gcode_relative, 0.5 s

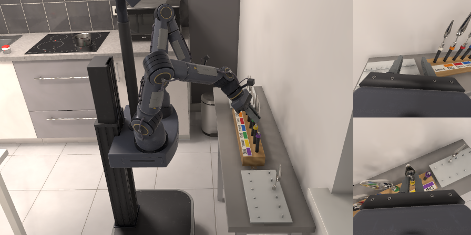R 520 -222 176, 63 -23 -75, -34 -94 0, 12. L 444 223 143, 95 -24 -22, -25 -97 0, 50. Base. Camera 288 -1411 916, -7 85 -52, 100 5 -5

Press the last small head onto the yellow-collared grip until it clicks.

T1 G91 G1 X-0.8 Y1.9 Z-1.3 A0.0 B0.0 C0.0 S0.0
